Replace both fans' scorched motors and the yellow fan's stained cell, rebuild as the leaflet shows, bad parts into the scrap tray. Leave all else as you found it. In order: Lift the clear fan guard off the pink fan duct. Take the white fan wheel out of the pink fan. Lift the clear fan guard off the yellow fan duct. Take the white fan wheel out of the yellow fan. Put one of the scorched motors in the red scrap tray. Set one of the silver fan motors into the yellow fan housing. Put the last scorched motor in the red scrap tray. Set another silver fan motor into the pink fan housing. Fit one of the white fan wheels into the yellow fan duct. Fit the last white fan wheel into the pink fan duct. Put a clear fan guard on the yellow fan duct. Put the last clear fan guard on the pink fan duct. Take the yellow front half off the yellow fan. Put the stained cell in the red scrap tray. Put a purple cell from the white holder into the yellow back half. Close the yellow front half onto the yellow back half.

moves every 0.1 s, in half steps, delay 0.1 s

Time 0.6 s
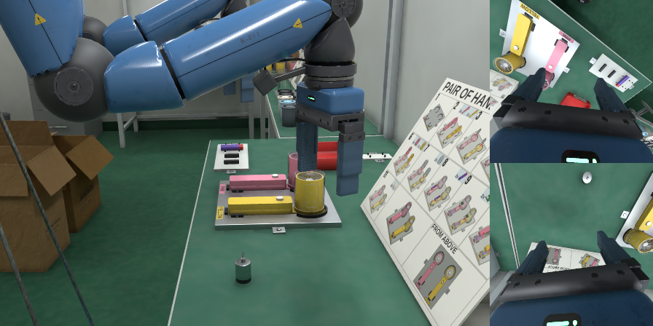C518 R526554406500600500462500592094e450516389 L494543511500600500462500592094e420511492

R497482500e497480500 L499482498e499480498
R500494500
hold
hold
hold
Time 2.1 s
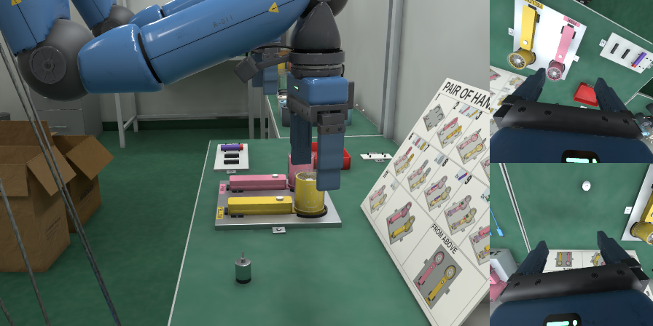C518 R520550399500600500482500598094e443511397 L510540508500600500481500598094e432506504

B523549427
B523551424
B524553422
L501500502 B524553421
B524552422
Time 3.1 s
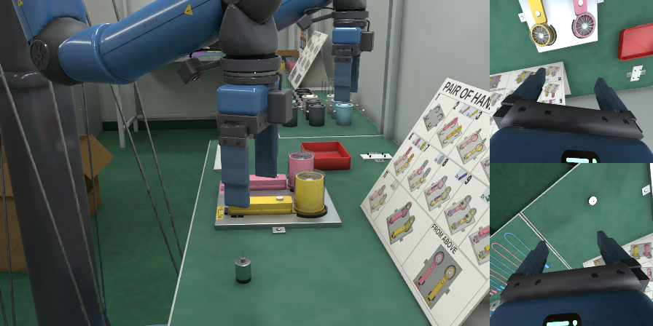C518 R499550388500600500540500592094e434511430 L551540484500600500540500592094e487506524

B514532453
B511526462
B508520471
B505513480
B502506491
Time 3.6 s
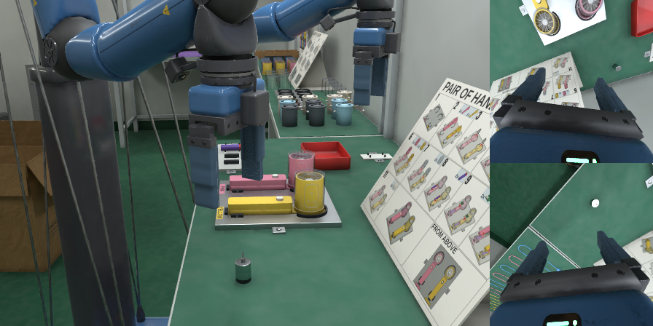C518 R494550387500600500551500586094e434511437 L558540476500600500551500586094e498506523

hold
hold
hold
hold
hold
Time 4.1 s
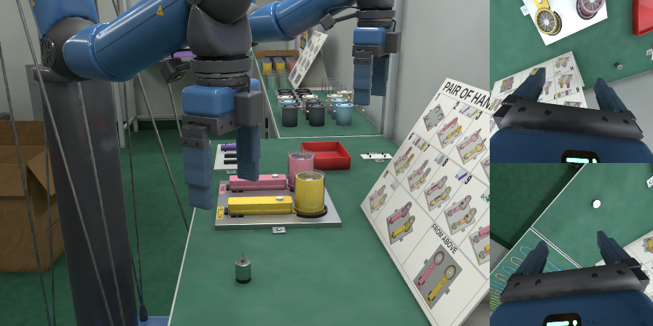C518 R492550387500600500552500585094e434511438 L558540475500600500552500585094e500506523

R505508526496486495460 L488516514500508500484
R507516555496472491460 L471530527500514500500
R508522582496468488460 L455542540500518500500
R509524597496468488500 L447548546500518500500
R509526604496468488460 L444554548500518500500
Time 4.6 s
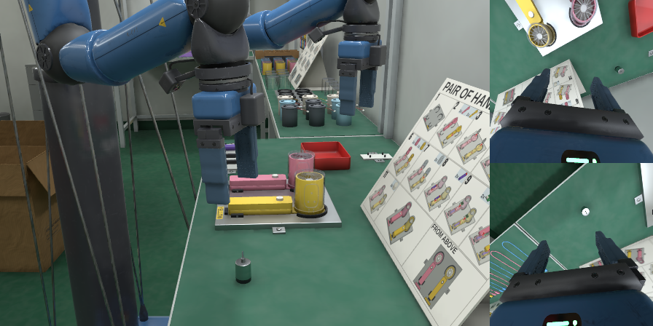C518 R495554400507600497534500594081e428513445 L551548481500600500561500579078e493509529

R511528603497468487460 L445554547500516500500
R512528601497468487460 L447556546500516500500
R512528601500470487460 L448556544500518500500
R512528601500470487460 L448552544500518500500
R512528604500468487460 L452546542500516500500
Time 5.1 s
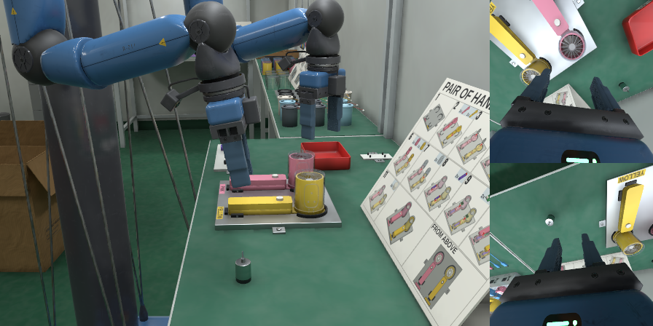C518 R497562428519598499505500600032e413515456 L536563494500600500573500568078e476514543

R512528604503468488500 L463536534500516500500
R512528604503468488500 L474526522500516500500
R512530604503468488500 L489514511500510500500
R512530604505468486500
R512528604506468488500
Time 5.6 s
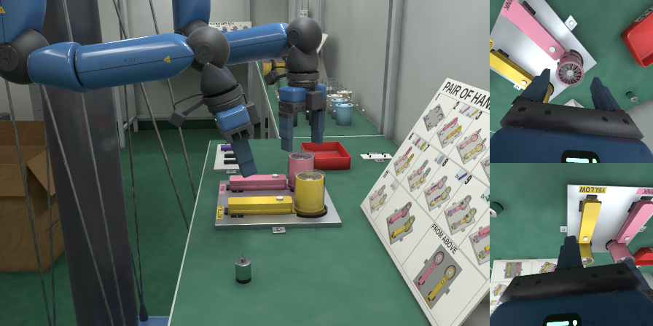C518 R501571460531595508472501596000e403514456 L529570500500600500581500559078e467514551

R510528606506468488500
R511526607506468488500
R511526607507468490500
R511526603507468490500
R510524596510468490500
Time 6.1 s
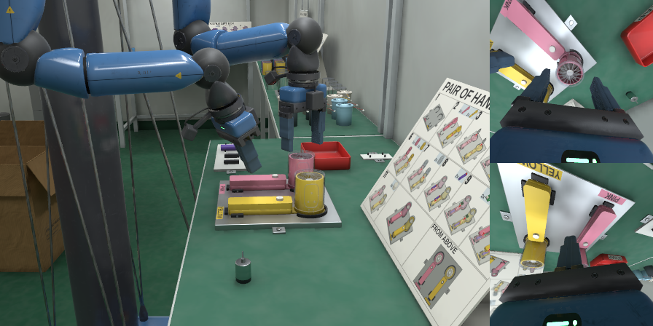C518 R503578487535591522447501585000e405514453 L529570500500600500581500559078e467514551

R510518576510468490500
R506512554508470491500
R503504528506482495500
R500500507503494498500
hold
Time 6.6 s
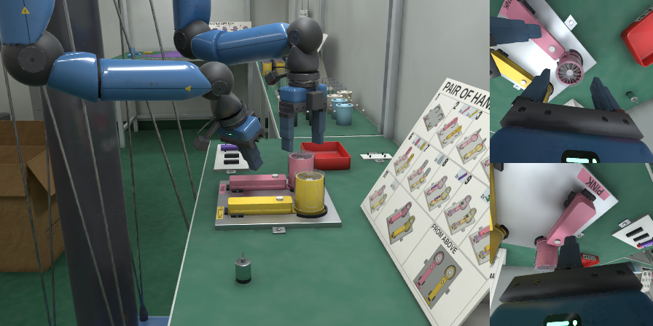C518 R504581502535587536429500570000e410514454 L529570500500600500581500559078e467514551

hold
R499520498 L496520498500502500500
R496538498 L496538498
R496534498501500502500 L496538498
R498520497 L496526498
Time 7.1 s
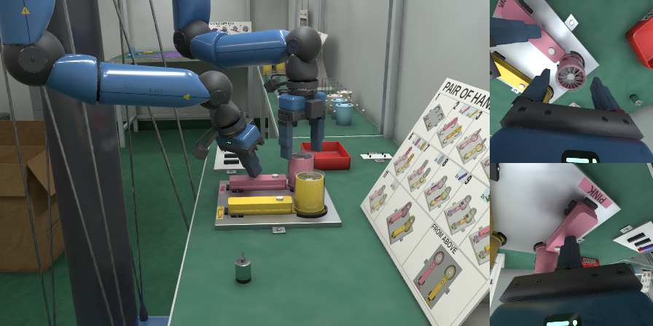C518 R503585501535586536428500570000e410514454 L528575500500600500581500558078e467514551

L497514500
L503506500
hold
R496520498 L504500499501500502472
R496520498497500502500
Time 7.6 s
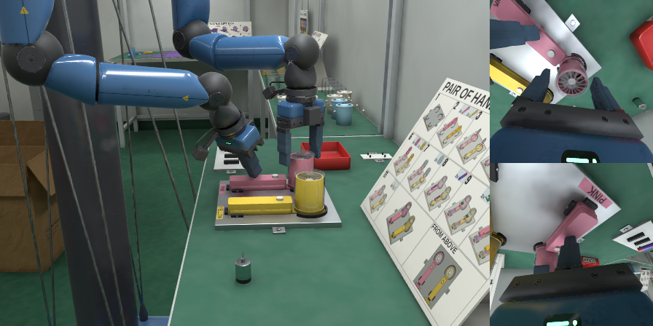C518 R503585501536586537428500570000e410514454 L528578500500600500581500558078e467514551

hold
hold
hold
L502500499
hold
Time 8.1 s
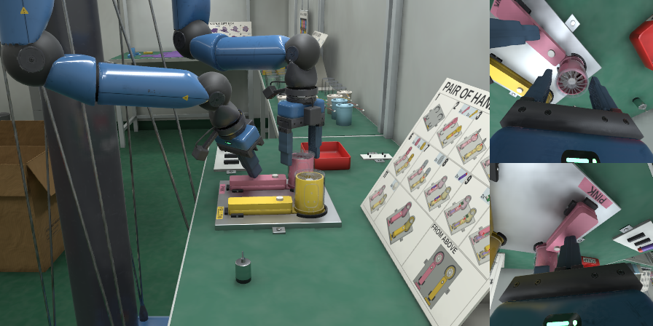C518 R503585501536586536428500570000e410514454 L528578500500600500581500558064e467514551

hold
hold
L502500499498500501500
hold
hold
L503498500498500504500
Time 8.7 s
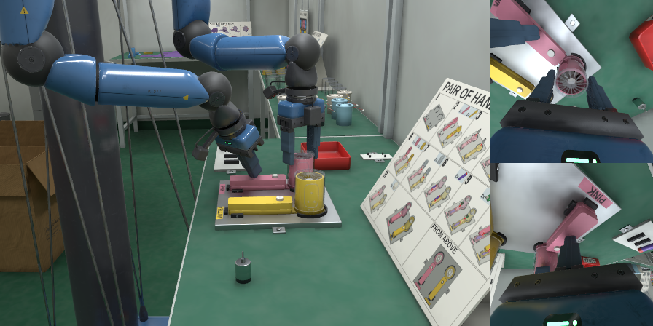C518 R503585501536586536428500570000e410514454 L528578500500600500581500558061e467514551

L503496500495500506500
L503494500
L502492499
L500488497502500499500
L500482497503500498500
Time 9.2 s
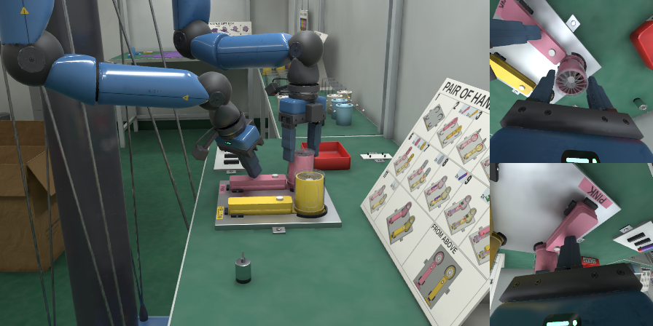C518 R503585501536586536428500570000e410514454 L528576500498600498581503558061e467514550

L502468499503500498500
L503454500
L502444499502500499500
L501438504
L501446534
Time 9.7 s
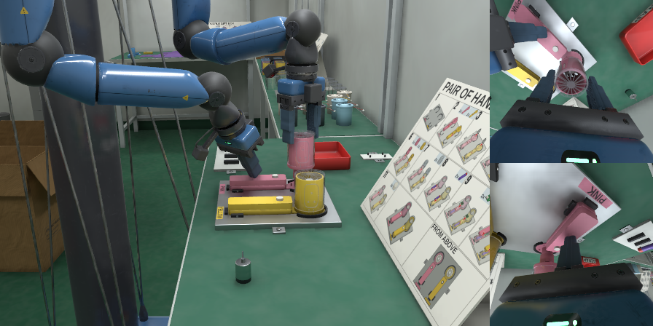C518 R503585501536586536428500570000e410514454 L528564500500600500581500558061e467514551

L503464566
L503502586
L501540590
L501570577
L501586557
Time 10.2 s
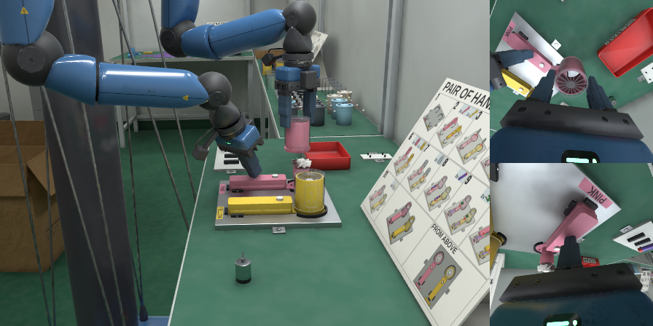C518 R503585501536586536428500570000e410514454 L527564519499600500581501558061e458514554

L501584534
L502570516
L502546503
L503524500
hold
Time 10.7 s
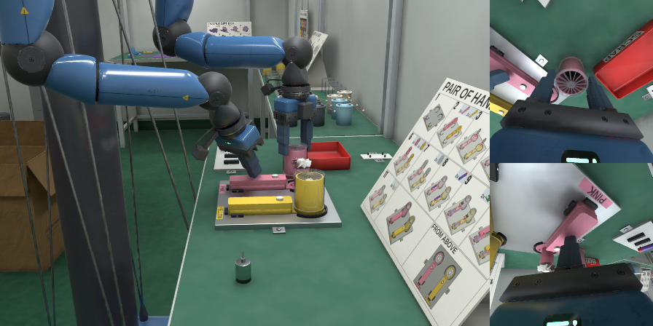C518 R503585501536586536428500570000e410514454 L527581526500600500581500558061e454513554

hold
hold
hold
L502502499
L503502498
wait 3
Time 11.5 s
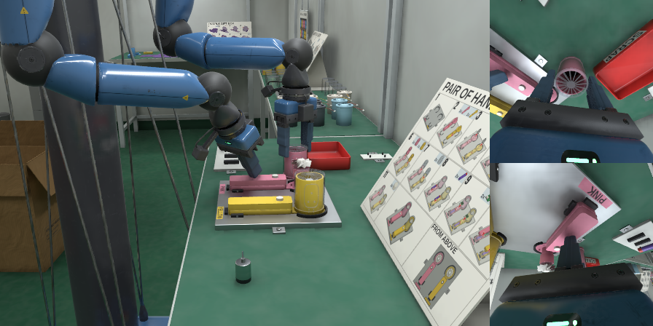C518 R503585501536586536428500570000e410514454 L527582526500600500581500558061e454513554

L502502499500500500518
hold
hold
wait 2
L503500500
L503490500
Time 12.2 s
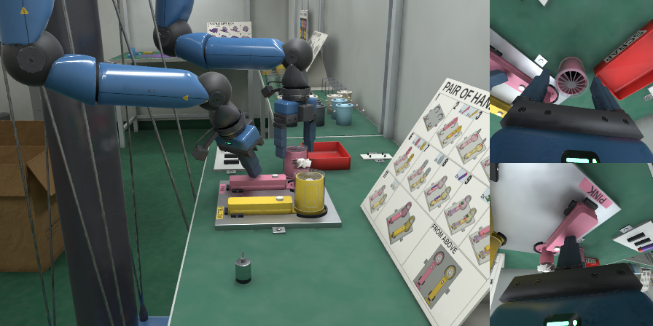C518 R503585501536586536428500570000e410514454 L527582526500600500581500558079e454513554

L503470500
L501456482500500500480
L502452450
L503462422
L504484406
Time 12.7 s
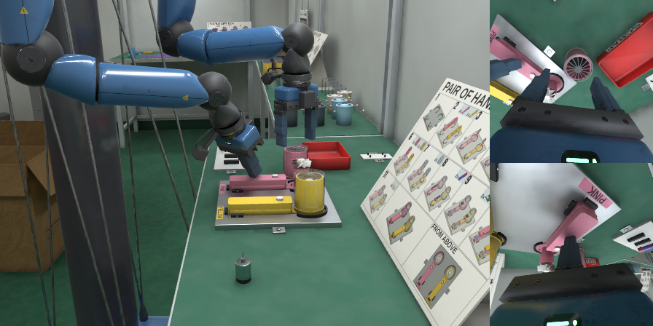C518 R503585501536586536429500570000e410514454 L527572518500600500581499558079e456513555

L504508409498500501500
L503528425
L504536452
L503536480
L502530496
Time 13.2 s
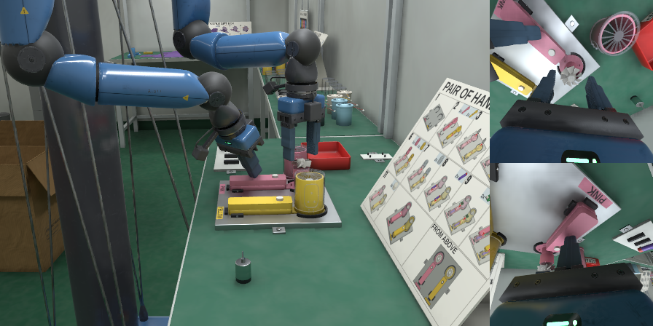C518 R503585501536586537428500570000e410514454 L528577500500600500581500558059e467514551

L502520499
L503510500
hold
L502502499
L502502499500500500472
hold
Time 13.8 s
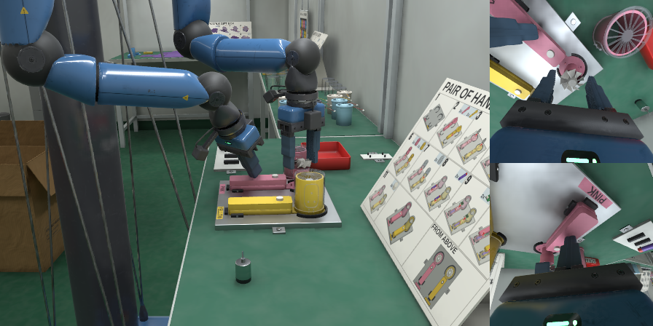C518 R503585501536586536428500570000e410514454 L528580499500600500581500558059e467514550

hold
hold
hold
hold
hold
hold
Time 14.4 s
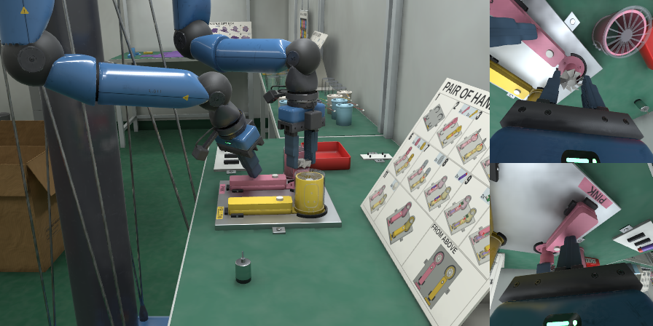C518 R503585501536586536428500570000e410514454 L528580500500600500581500558042e467514550

hold
hold
L500498500498500504500
L502496499495500506500
L502492499
L502488499
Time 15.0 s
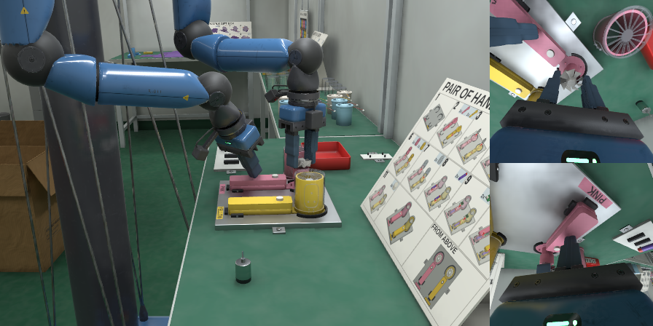C518 R503585501536586536428500570000e410514454 L528580500498600498581503558041e467514550

L500488500502500499500
L500482500503500498500
L502466499503500498500
L498450504503500498500
L477446523
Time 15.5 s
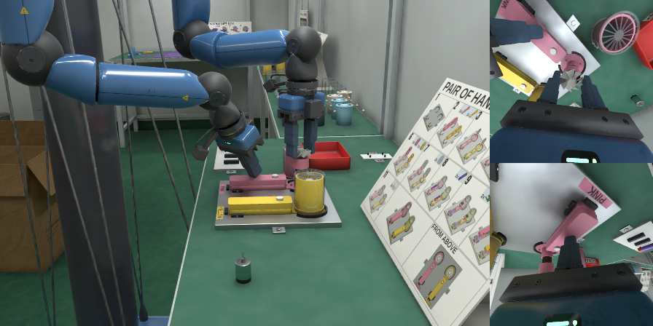C518 R503585501536586537428500570000e410514454 L527571500500600500581500558041e466514551

L454454545
L445480567
L446508581
L457532588
L470548589
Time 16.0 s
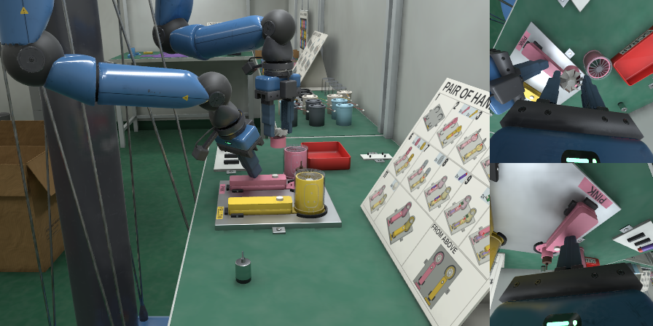C518 R503585501536586536428500570000e410514454 L515567516500600500581500558041e453512561

L484564578
L493576563
L499576541
L503564520
L505542506
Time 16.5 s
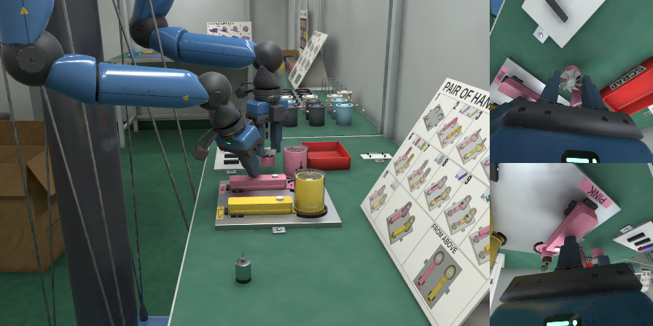C518 R503585501536586536428500570000e410514454 L511585533500600500581500558041e438508560

L503522500
L502510499
hold
hold
R498498497 L503502500500500500517
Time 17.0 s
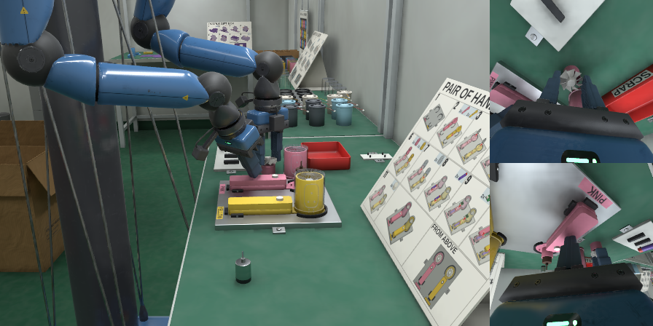C518 R503585501536586536429500570000e410514454 L511589533500600500581500558041e439508559

R501476494498498504540
R517450479492496509540
R530440460484492515540
R542448443479490519540
R550460434477490520540 L500498500
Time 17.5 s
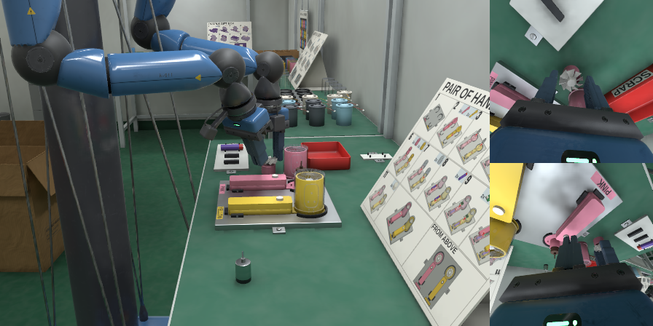C518 R507575495527591530425500567009e413515455 L511590533500600500581500558058e439509559

R554468429479492519540 L500484500
R554474426479492519540 L499466496499500498460
R556482425478490517533 L492450476494498495460
R554490426478490517500 L482442453487494493460
R544512439477492515500 L475456431484494489500
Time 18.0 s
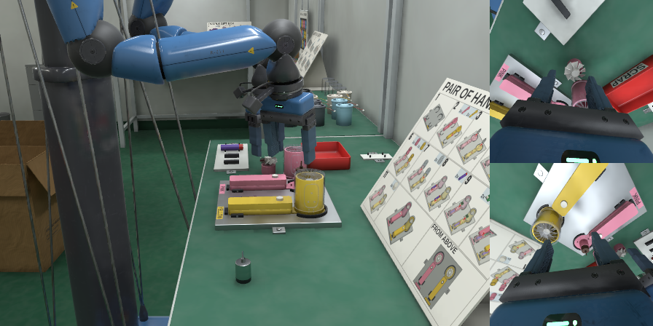C518 R522569475509599513420499560078e435512458 L510581530503600497581500559057e437507561

R532532453478492514500 L472474413483494488460
R518540474484494509500 L474488404483494488465
R507536492 L478496399483494488500
R500526500 L482502398483494488500
R500516500502502499471 L485506398483492488500
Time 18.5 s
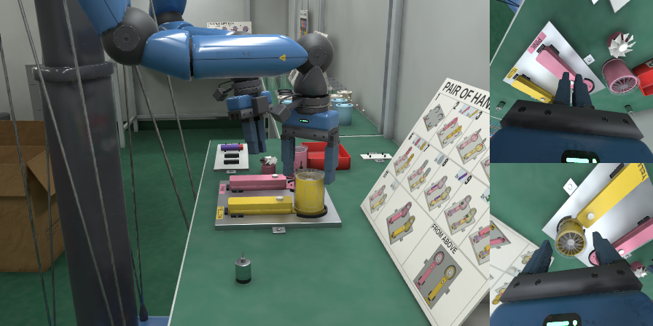C518 R528577467499600500417500556078e450507459 L504576505515597483577499564004e445506577

R499508498 L489508397484492489500
R499502498500500500500 L494510396484494489500
L498514398483494488500
L503518402485494487500
L506522412485494487500
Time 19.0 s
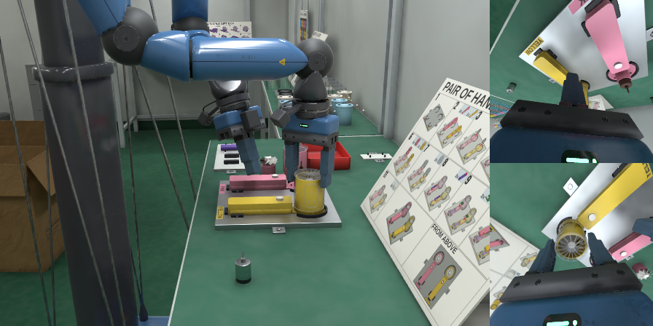C518 R528578466499600500417499556060e450507459 L503579475529591470572500570000e465512568

L507526427486494488500
L504532459491498492500
L501532489
L501524502
L500518503
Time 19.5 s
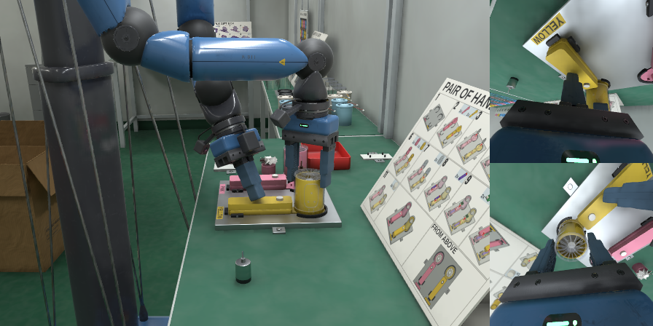C518 R528578466500600500417500556060e450507459 L504586464536586464570500571000e468514561

hold
hold
R498498504498500497500
R496494505495500494500
R496492505
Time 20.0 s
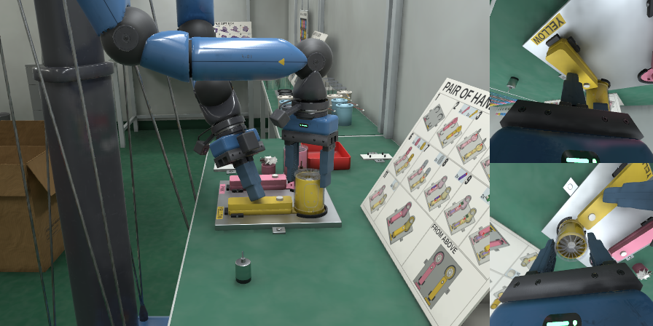C518 R528578467500600500417500556060e450507459 L504586464536586464570500571000e468514561

R496488505
R498486501503500500500
R502482496505500504500
R506470495504500505500
R505456496
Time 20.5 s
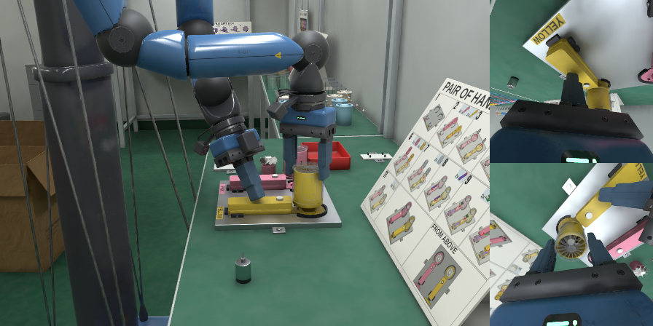C518 R528574467501600500417501556060e448508459 L504586464536586464570500571000e468514561

R502442496
R501438492
R501450459
R502470420
R501502403
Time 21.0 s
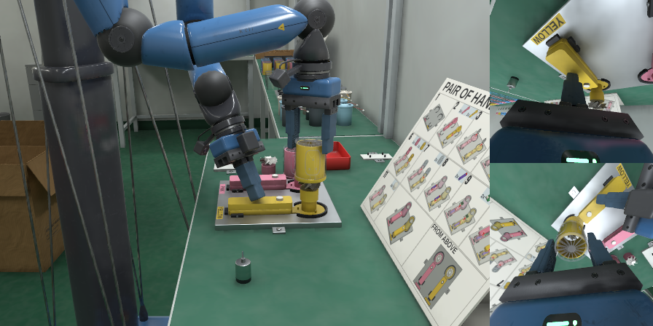C518 R528560461500600500417500556060e449508458 L504586464536586464570500571000e468514561

R501534406
R503564428
R502582450
R502582473
R501568489
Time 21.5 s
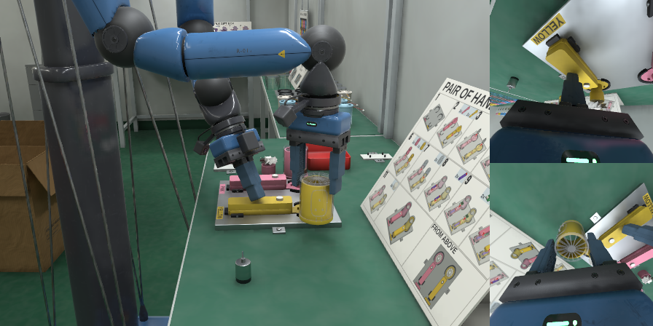C518 R528574442499600500417499556060e450507451 L504586464536586464570500571000e468514561

R500544497
R499522498
R502508499
hold
R502502499
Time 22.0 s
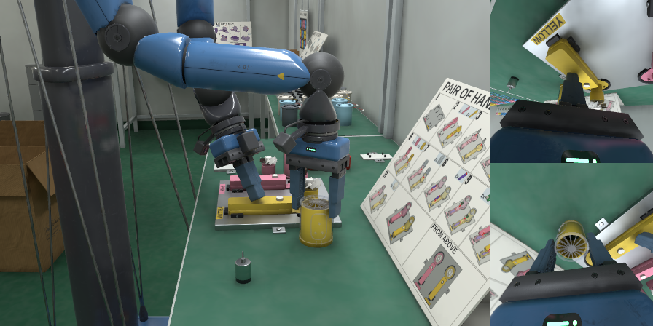C518 R528582441500600500417500556060e451506451 L504586464536586464570500571000e468514561

hold
R502502499500500500518
hold
hold
hold
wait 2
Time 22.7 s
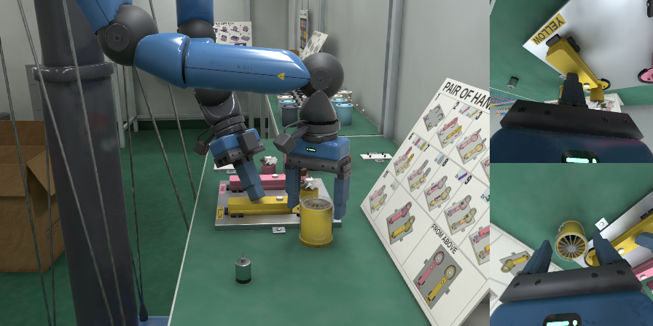C518 R529582441500600500417500556078e451507451 L504586464536586464570500571000e468514561

R500498497
R500480497
R501462504501500502480
R501452532
R500454563
R502474584
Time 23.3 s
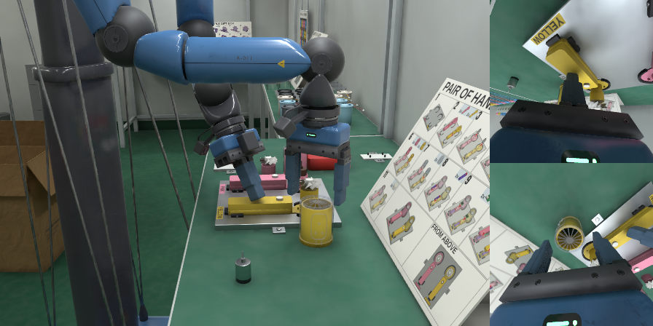C518 R529575444499600500417500556078e450507452 L504586464536586464570500571000e468514561

R502496592
R501518580
R501534557
R500536530502500499500
R502530509
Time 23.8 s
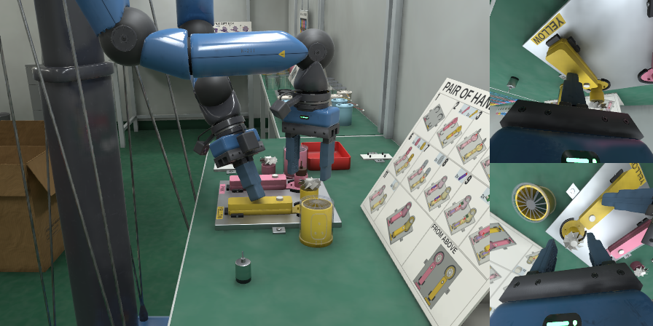C518 R528575466499600499417500556058e450507459 L504586464536586464570500571000e468514561

R502524499
R502516496
hold
hold
R500500497500500500472
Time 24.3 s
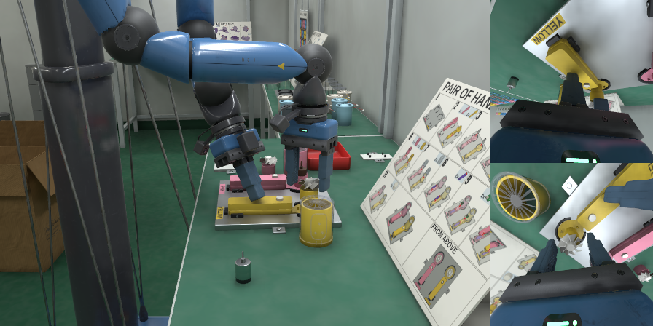C518 R528580467500600500417500556058e450507459 L504586464536586464570500571000e468514561

hold
hold
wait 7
R500502497
hold
hold
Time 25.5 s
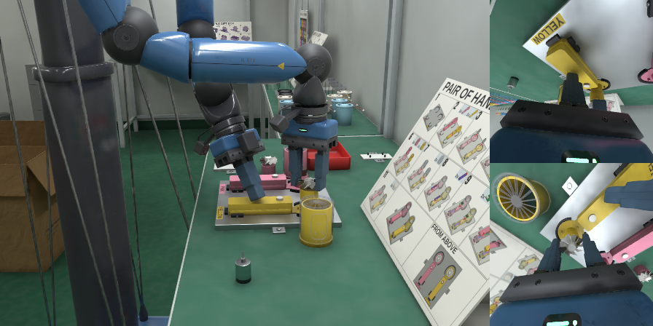C518 R528580467500600500417500556042e450507459 L504586464536586464570500571000e468514561

R500500497498500497500
R500496497496500495500
R500494497498500497500
R500492497
R502488499501500502500
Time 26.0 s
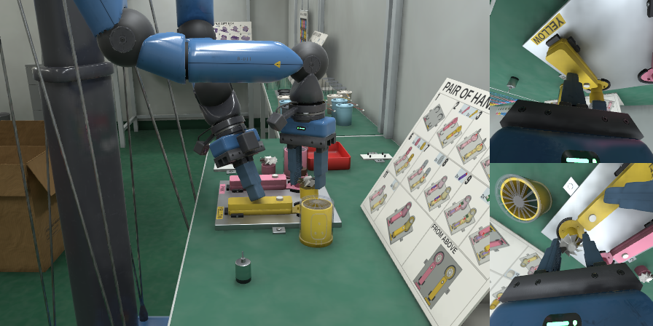C518 R528579467502600498417503556042e448508459 L504586464536586464570500571000e468514561

R503482498504500505500
R503464498
R498450494502500503500
R474452482
R450468465
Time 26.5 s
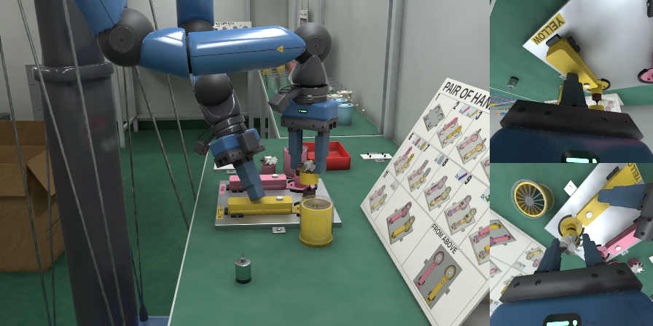C518 R527570466500600500417500556042e448508459 L504586464536586464570500571000e468514561

R440496448
R440522435
R450540428
R460550425
R470556427
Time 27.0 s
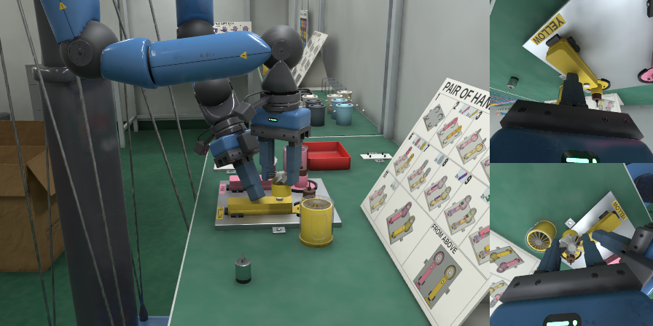C518 R512573450500600501417499556042e434512455 L504586464536586464570500571000e468514561

R479560433
R490560450
R497552470
R501534484
R501520494
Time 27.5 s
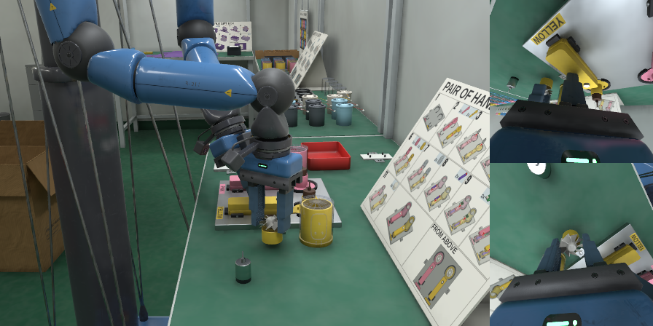C518 R508588437499600500417499556042e432513452 L504586464536586464570500571000e468514561

hold
hold
hold
R502502499500500500516 L500496503
L505474504504500505540
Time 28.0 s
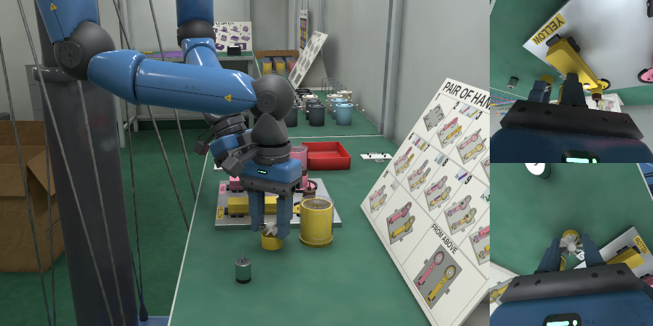C518 R508590436500600500417500556042e433513452 L503586464536586464570500571000e468514561

L524458502511498511500
L542458506520500520500
L555468506524500525500
R500496500 L562482505524500525500
R500482500 L566490505525500523500
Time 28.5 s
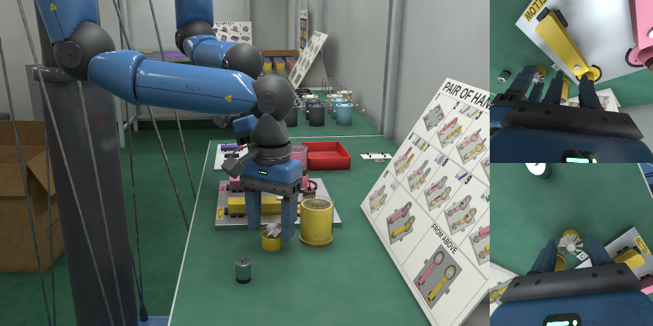C518 R508590436500600500417500556058e432513452 L513577466522595478570501571039e468514554

R498470497500502500482 L566498505525500523500
R491466482500514500500 L556512505525500523500
R483470465500526500500 L542526506523500523500
R477482450500530500500 L522532503515500513500
R473494442500532500500 L506534501505500504500
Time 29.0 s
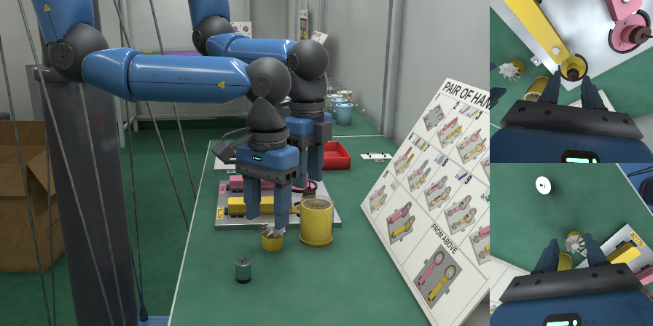C518 R506582431500600500425500567042e430513452 L528580467500600499570501571040e481513533

R471500442498532501500 L498528501
R471502442498532501500 L498518501499500498472
R472502443500532500500 L500508500
R474500447500530500500 L500504500
R481500459498530501500
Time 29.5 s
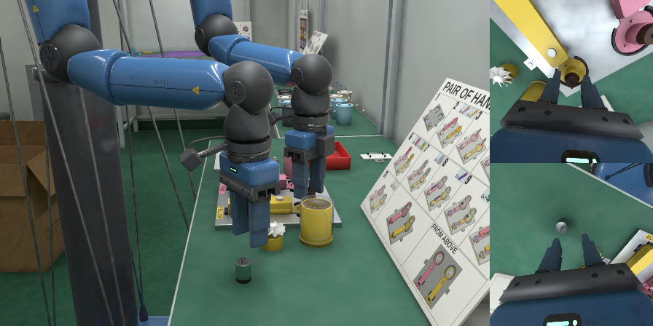C518 R499582415500600501449500586040e427513450 L528585467500600500570500571040e482512531

R488498471498530501500
R493498485500518500500
R498500497500506500500
hold
hold
